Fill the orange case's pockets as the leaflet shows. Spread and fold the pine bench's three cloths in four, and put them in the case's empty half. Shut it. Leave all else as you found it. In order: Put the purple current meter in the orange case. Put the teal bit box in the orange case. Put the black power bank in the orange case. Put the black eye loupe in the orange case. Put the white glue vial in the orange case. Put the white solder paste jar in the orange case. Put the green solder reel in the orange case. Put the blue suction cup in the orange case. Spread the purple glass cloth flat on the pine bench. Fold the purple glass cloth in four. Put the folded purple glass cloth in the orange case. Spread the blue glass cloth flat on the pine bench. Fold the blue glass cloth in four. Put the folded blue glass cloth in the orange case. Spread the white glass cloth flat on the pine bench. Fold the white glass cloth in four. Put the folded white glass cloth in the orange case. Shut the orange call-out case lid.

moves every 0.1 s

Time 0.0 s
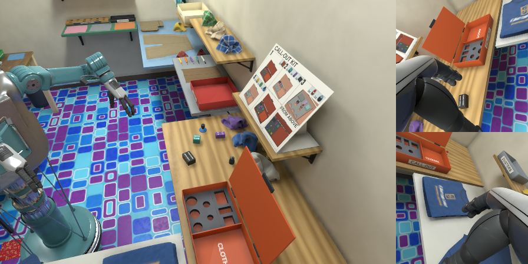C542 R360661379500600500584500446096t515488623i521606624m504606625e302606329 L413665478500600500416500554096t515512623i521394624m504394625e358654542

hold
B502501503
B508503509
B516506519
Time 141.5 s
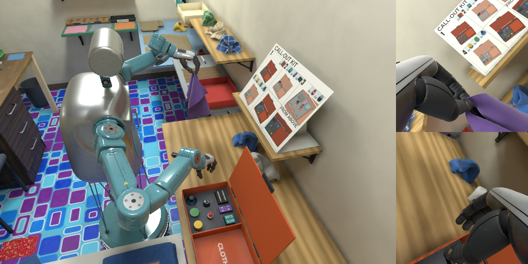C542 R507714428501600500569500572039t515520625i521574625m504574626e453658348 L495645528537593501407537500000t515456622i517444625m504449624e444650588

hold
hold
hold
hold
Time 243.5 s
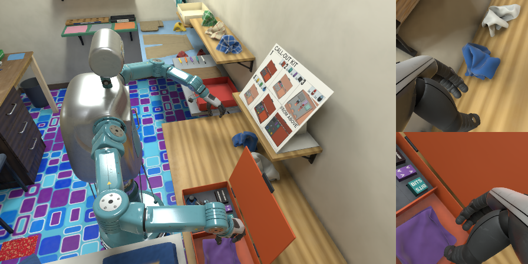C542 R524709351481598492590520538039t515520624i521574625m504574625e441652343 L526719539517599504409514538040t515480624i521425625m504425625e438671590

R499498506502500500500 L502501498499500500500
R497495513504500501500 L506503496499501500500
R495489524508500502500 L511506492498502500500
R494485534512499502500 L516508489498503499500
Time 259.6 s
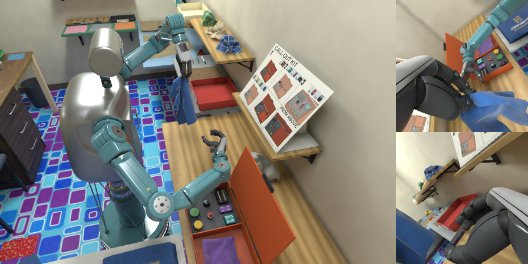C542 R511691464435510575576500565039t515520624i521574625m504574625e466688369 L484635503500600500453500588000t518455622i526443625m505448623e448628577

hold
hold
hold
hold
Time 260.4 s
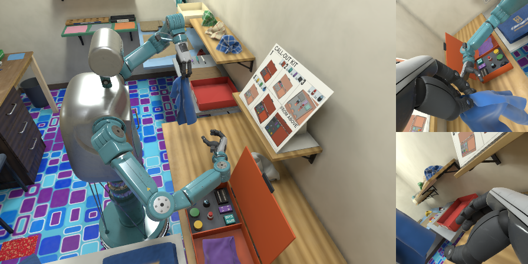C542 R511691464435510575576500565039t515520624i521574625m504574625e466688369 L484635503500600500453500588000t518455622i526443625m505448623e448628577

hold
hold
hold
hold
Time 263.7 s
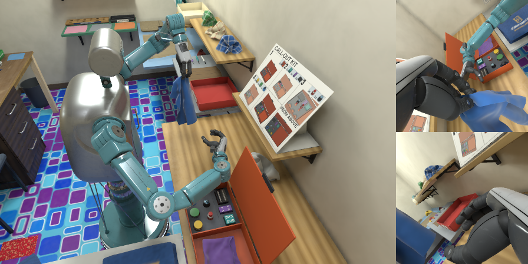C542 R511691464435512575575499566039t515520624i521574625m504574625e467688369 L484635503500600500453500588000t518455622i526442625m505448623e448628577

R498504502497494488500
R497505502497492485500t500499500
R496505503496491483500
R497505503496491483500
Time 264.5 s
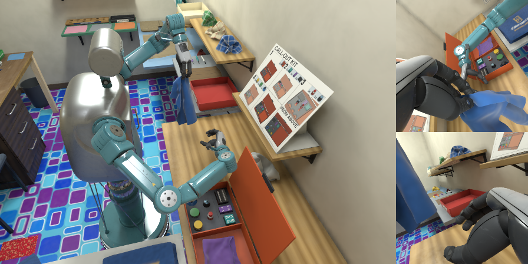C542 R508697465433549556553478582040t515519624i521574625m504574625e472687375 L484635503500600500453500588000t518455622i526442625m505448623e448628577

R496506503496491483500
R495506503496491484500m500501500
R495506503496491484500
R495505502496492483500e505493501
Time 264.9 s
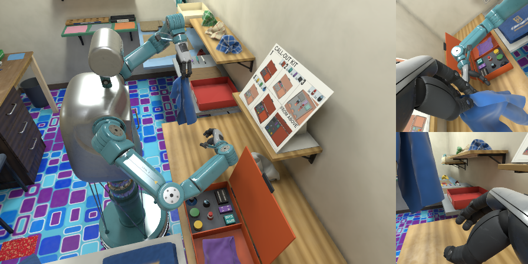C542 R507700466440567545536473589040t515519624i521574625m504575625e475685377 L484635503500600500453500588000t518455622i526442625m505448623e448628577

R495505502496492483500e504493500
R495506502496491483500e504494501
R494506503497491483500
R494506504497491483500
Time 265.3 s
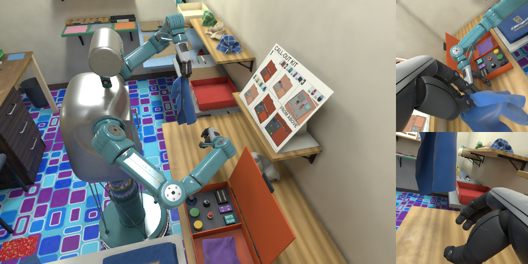C542 R505703467454582534517471594040t515519624i521574625m504575625e476683378 L484635503500600500453500588000t518455622i526442625m505448623e448628577

R494506503496492484500
R494506503496492484500i500501500
R494506503496491483500
R494506503496491483500
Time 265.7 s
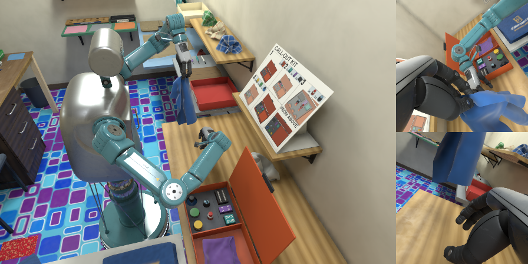C542 R503706468472593524499474597041t515519624i521575625m504575625e477682378 L484635503500600500453500588000t518455622i526442625m505448623e448628577

R494506504496491483500
R494505503497492484500
R496503502498495490500
hold
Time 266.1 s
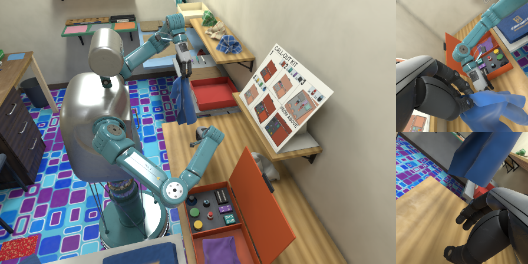C542 R502709469490598518483481597041t515519624i521575625m504575625e478681378 L484635503500600500453500588000t518455622i526442625m505448623e448628577

hold
R497503502498496494500
R494505503497493487500
R493506504496491483500
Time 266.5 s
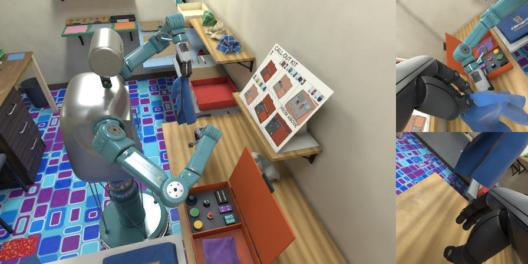C542 R501710469498599515477485596041t515519624i521575625m504575625e478681378 L484635503500600500453500588000t518455622i526442625m505448623e448628577

R493506504496491483500t500499500
R493506504496491483500
R493506505497492483500
R489509508501494483500
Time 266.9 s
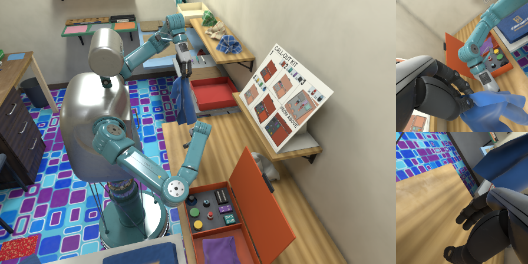C542 R499712471521597510463498593041t515519624i521575625m504575625e478680379 L484635503500600500453500588000t518455622i526442625m505448623e448628577

R486513511505496483500e492507492
R483514512508496483500
R482513515509496483500
R482511517509496484500
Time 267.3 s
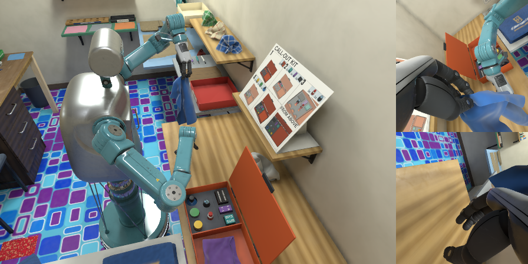C542 R493717477543588521457500590041t515518624i521575625m504575625e474685376 L484635503500600500453500588000t518455622i526442625m505448623e448628577

R482511518509496484500
R482509518509497483500
R482509519509497483500
R483507520509496483500
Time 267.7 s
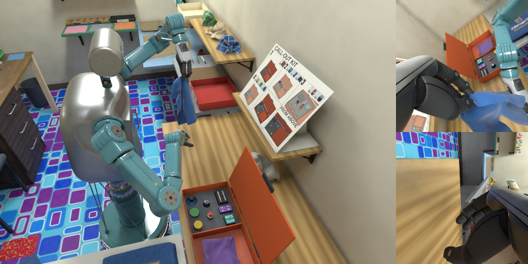C542 R487721485561572533453499588041t515518624i521575625m504575625e469695378 L484635503500600500453500588000t518455622i526442625m505448623e448628577

R482505521508495484500
R480500525508495485500
R480495529508495486500
R484487524506496490500
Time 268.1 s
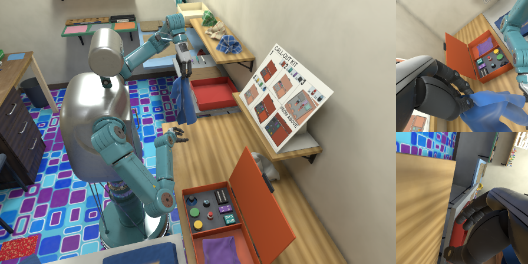C542 R479720496572553545446500584042t515518624i521575625m504575625e462705384 L484635503500600500453500588000t518455622i526442625m505448623e448628577

R490479515504497494500
R495474507
R497473502
R499473500
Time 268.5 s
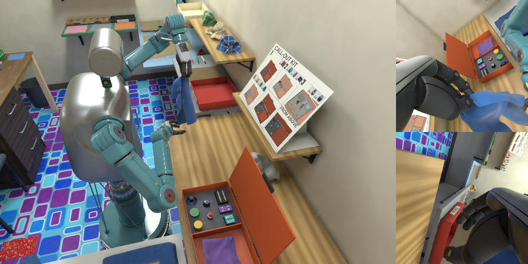C542 R476710500573547549444500583042t515518624i521575625m504575625e465706389 L484635503500600500453500588000t518455622i526442625m505448623e448628577

R500475500
R500481500
R500488500
R500494500
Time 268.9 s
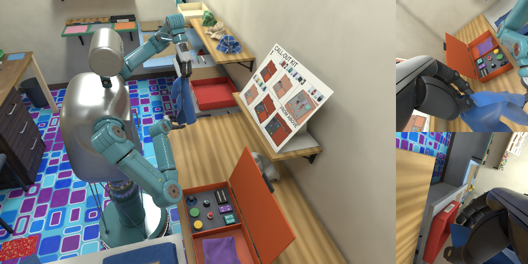C542 R476702500573547549444500583042t515518624i521575625m504575625e469703392 L484635503500600500453500588000t518455622i526442625m505448623e448628577

hold
hold
hold
Rt500505500i500495500m500494500
Rt500511500i500489500m500489500
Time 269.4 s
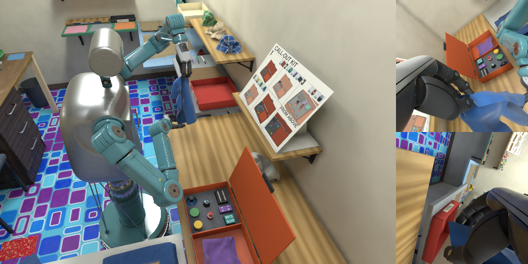C542 R476702500573547549444500583036t515521624i521573625m504572626e470703392 L484635503500600500453500588000t518455622i526442625m505448623e448628577

Rt501506499i500496499m500498499
Rt500499500i500499500m500498500
Rt500502500i500497500m500497500
Rt500502501i500497501
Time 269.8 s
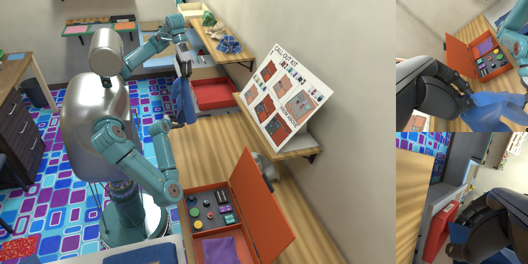C542 R476702500573547549444500583026t515525624i521567625m504566625e470703392 L484635503500600500453500588000t518455622i526442625m505448623e448628577

Ri500496500
Rt500502500
Rt501512497i499491498m500496499
Rt500502500i500499500m500499500
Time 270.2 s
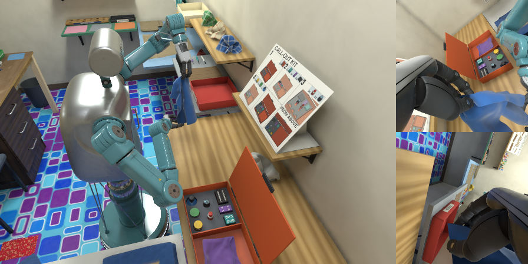C542 R476702500573547549444500583014t516533623i521561625m504563625e470703392 L484635503500600500453500588000t518455622i526442625m505448623e448628577

Rt500503500i500496500m500495500
Ri500498501
Rt500502500i500496500m500495500
Rt500503500i500495500m500495500
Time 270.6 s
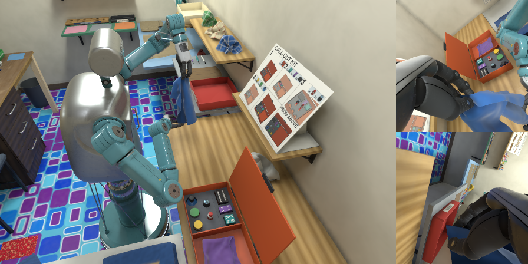C542 R476702500573547549444500583010t515533624i521558625m504558625e470703392 L484635503500600500453500588000t518455622i526442625m505448623e448628577

Rt500503500i500495500m500495500
Rt500503501i500495500m500495500
Rt500503501i500495500m500495500
Rt500504500i500494500m500495500
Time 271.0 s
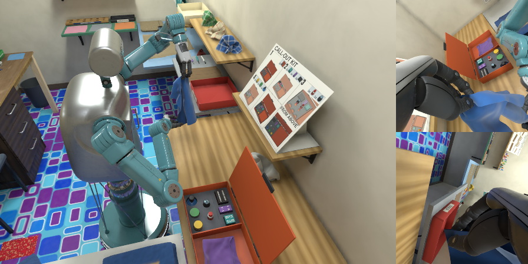C542 R476702500573547549444500583001t516536625i521553626m504552626e470703392 L484635503500600500453500588000t518455622i526442625m505448623e448628577

Rt500506500i500494499m500495500
Rt500507500m500495500
Rt500505499i500497499m500498499
Rt501516495i499489496m501494497
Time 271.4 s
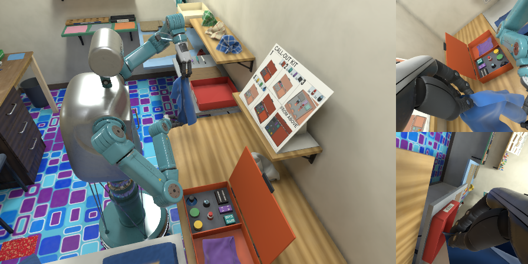C542 R476702500573547549444500583000t515537626i522550625m504549626e470703392 L484635503500600500453500588000t518455622i526442625m505448623e448628577

Rt503526489i497483492m501491495
Rt504533485i496479490m501488494
hold
Rt504532485i496483491
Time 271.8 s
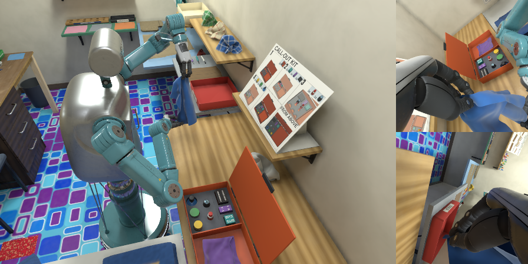C542 R476702500573547549444500583000t514538625i522546624m504547625e470703392 L484635503500600500453500588000t518455622i526442625m505448623e448628577

hold
Ri497483491
hold
hold
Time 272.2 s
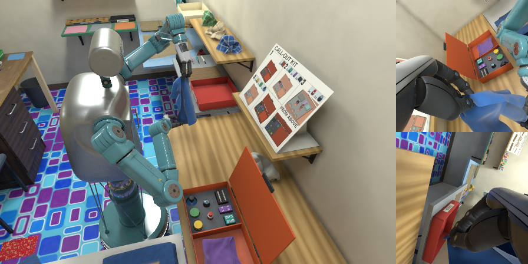C542 R476702500573547549444500583000t514538625i521546624m504547625e470703392 L484635503500600500453500588000t518455622i526442625m505448623e448628577

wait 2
R500498499 L502501502
R501496498498500502500 L504503505498499501500
R503493496496499504500 L509505510496498504500
R504490495495498505500 L513507515494497506500
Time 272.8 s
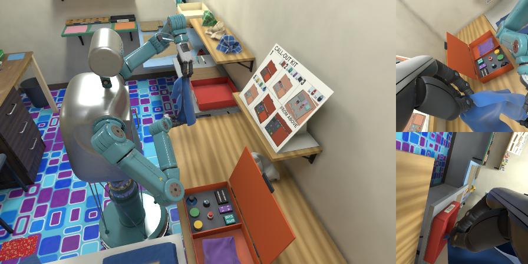C542 R476700499572551548444501583000t514538625i521546624m504547625e472701393 L485636505497600497452501588000t518455622i526442625m505448623e448630578

R504487492494498507500 L516509519492496507500
R503485490493498508500 L518511521491495507500
R503484489493498508500 L518512522490495508500
R503483490493497508500 L519513522490495508500e495514510
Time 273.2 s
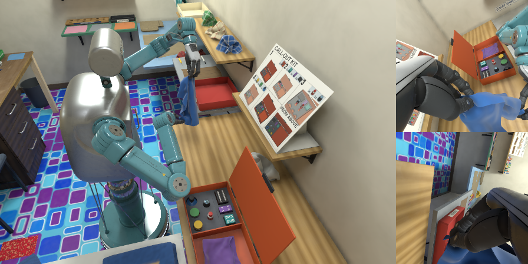C542 R477695495564562545441502581000t514538625i521546624m504548626e479692392 L492640512487598484446507584000t518455622i526442625m505448623e447637582

R504482491492497508500 L519513521491495508500e497514507
R504481492492498508500 L518514521491494509500e499516505
R504480493493498508500 L516517519490495509500e499517505
R504479494493498508500 L515518517489495509500
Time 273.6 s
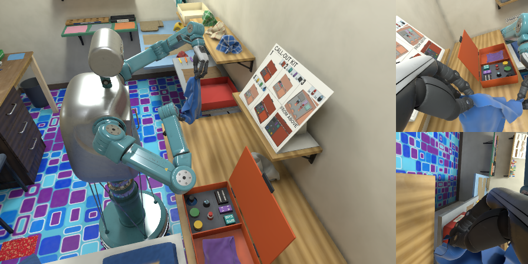C542 R479687491555573540438504578000t514538625i521546624m504548626e485681393 L499646520477592469439511578000t518455622i526442625m505448623e446643585

R504478494493497508500 L514518515490494508500
R503478495492497508500 L512518513490494509500
R503478496493498508500 L511519511490495509500
R504478497493498508500 L510520510490495509500
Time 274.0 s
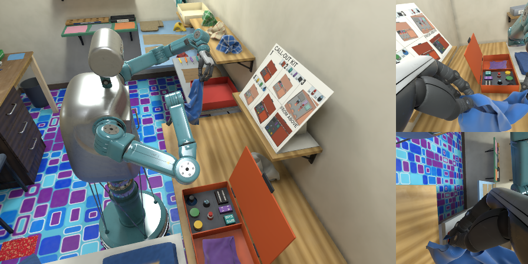C542 R480679489545583534435504576000t514538625i521546624m504548626e489672396 L504653525468583454431513571000t518455622i526442625m505448623e445651587

R504477497493498507500 L508521508490495508500
R503477497493498507500 L507522507490494508500
R503478498494498507500 L506522505489494509500
R504478498494498507500 L504523503489495509500
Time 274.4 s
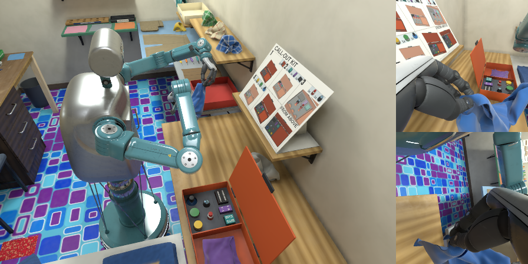C542 R481669487535590527432504573000t514539625i521546624m504548626e492664401 L507662528463571440424514564000t518455622i526442625m505448623e443659588

R503477498494498507500 L503523501490495509500
R503477499493498507500 L501522499490495509500
R503477500493498507500 L498521497490494509500
R503478500493498507500 L496522495490494509500e488518506
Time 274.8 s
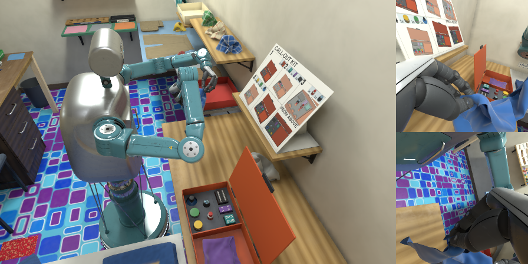C542 R482660486524595519429504570000t513539625i521546624m504548626e494656407 L508671527460556427418513556000t518455622i526442625m505447623e440668589

R503478500493498507500 L494522494489495509500
R503478500493498508500 L492521491489495509500
R503478501493498508500 L490520489490495509500
R503478501493498508500 L489520487490495509500
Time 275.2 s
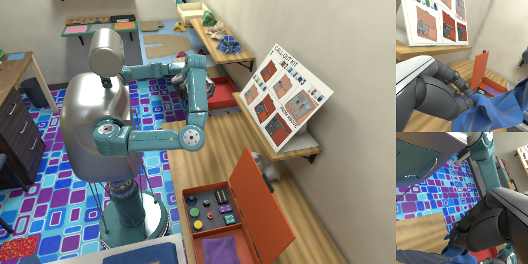C542 R482651486513599510427503568000t513539625i521546624m504548626e494648414 L504679523459539417412509547000t518454622i526442625m505447623e434676591

R503478501493497507500e497475513 L488521486489494509500
R503478501493497507500e496471511 L487521486489494509500
R502479501493498507500e495471510 L487519486490495508500
R503482502494499507500e495475511 L489518488491496507500
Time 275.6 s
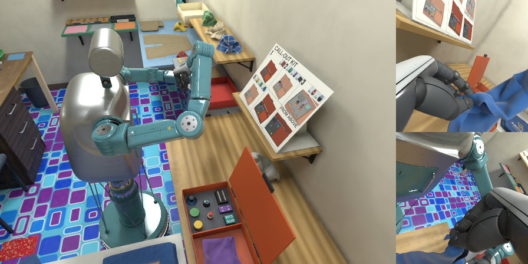C542 R483642486502600500424501565000t513539625i521545624m504548626e493637419 L499687517462521410408504539000t518454622i526442625m505447623e427685592

R503485502495499505500e495478509 L491514490493496506500
R501488501496499504500e495485508 L492511491495497505500
R500492500497499502500e496489504 L495507494496498503500
R501495500498499501500e496491500 L497505496497499502500
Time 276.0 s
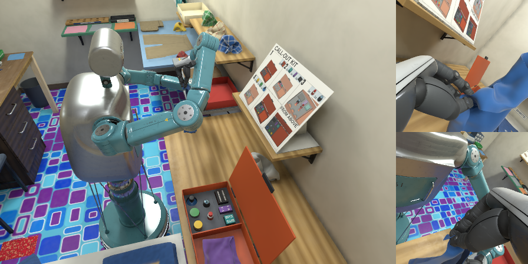C542 R483636486496600494423501564000t513539625i521545624m504548626e491630422 L496691513465510407406501535000t518454622i526442625m505447623e423689591

R501498500499500501500
hold
hold
hold
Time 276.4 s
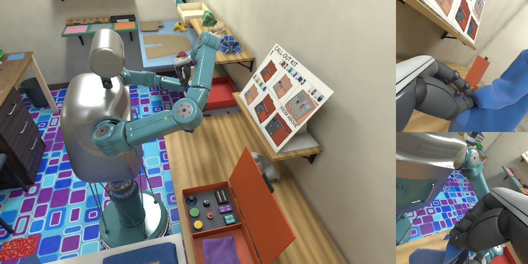C542 R484636486495600493423500564000t513539625i521545624m504548626e490629422 L496691513466509406406500535000t518454622i526442625m505447623e422690591

hold
hold
hold
R500500500
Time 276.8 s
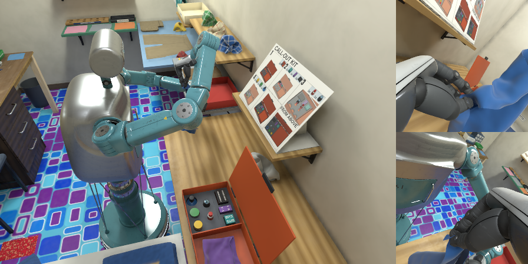C542 R484636486495600493423500564000t513539625i521545624m504548626e490629422 L496691513466509407406500535000t518454622i526442625m505447623e422690591

hold
hold
hold
hold
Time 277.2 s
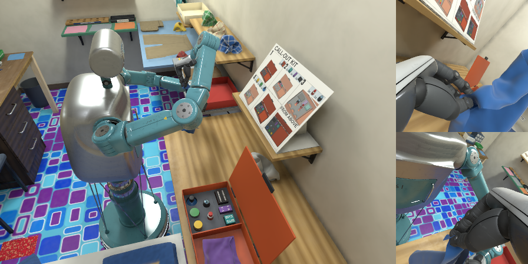C542 R484636486495600493423500564000t513539625i521545624m504548626e490629422 L496691513466509407406500535000t518454622i526442625m505447623e422690591

hold
hold
hold
hold
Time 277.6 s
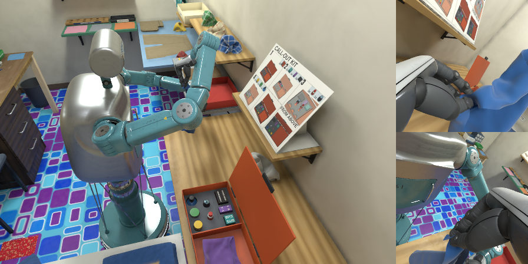C542 R484636486495600493423500564000t513539625i521545624m504548626e490629422 L496691513466509407406500535000t518454622i526442625m505447623e422690591

Lt500485493i494515494m500503499
Lt498499499i495507498m500497501
Lt498511502i498498500m499492502
Lt498514502i499496500m500491502
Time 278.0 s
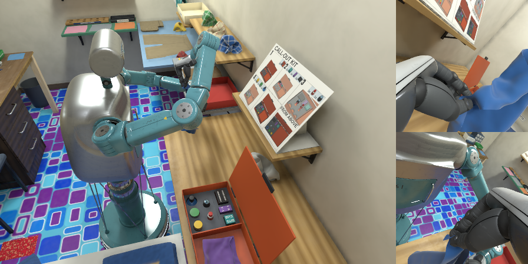C542 R484636486495600493423500564000t513539625i521545624m504548626e490629422 L496691513466509407406501535000t516457622i522442625m504444624e422690591

Lt499514502i499495500m500493501
Lt500507501i499497500m500497500
Lt500502500
Lt500501500i500499500m500499500
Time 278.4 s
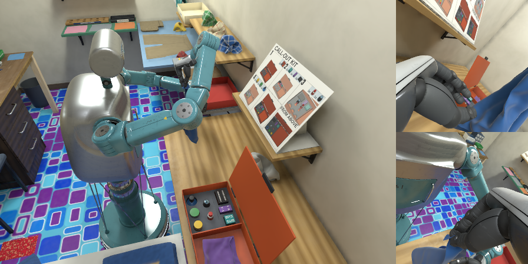C542 R484636486495600493423500564000t513539625i521545624m504548626e490629422 L496691513466509407406501535016t515469624i521438625m504438625e422690591

L500500501t500504500i500496500m500496500
L501500502t500502500i500498500m500498500
L502500504t500506500i500493500m500494500
L502499505t500501500i500498500m500499500
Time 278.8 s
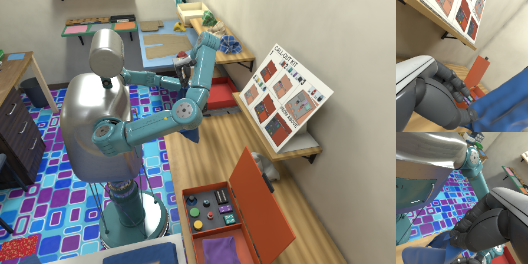C542 R484636486495600493423500564000t513539625i521545624m504548626e490629422 L496691514466509407406500535023t515472624i521435625m504434625e423690591

L502500507t500505500i500495500m500495500
L503501508t500501500i500499500m500499500
L504502512500499500500t500504500i500496500m500496500
L506502517500498500500t500502500i500499500m500499500
